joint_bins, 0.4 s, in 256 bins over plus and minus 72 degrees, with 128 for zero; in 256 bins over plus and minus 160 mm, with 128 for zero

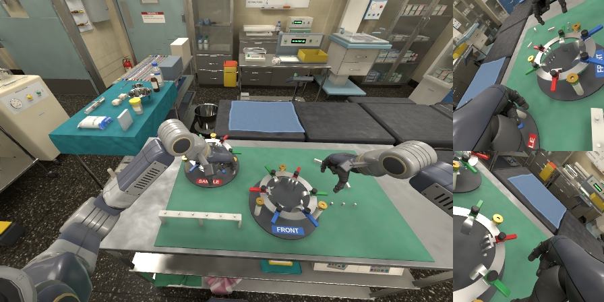R joints 78 84 -88 103 74 -57 17, 499 -328 163, 0 0 -100, 98 17 0, 47, tips 17 4 125, 15 88 126, 6 43 74, -10 40 66, -22 39 59. L joints 30 57 -59 103 57 -86 2, 476 41 179, 0 0 -100, -62 78 0, 47, tips 15 -4 125, 15 -89 126, 6 -44 74, -10 -40 66, -21 -39 60. Torso joints 616. Base. Camera 116 5 632, 73 4 -68, 6 -100 0

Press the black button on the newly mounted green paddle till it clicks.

144 128 134 117 144 126 102 125 128 128 128 128 128 128 128 128 128 128 128 128 128 128 128 128 127 128 128 128 128 128 126 128 128 128 128 128 128 128 128 128 128 128 128 128 128 128 130 128 128 128
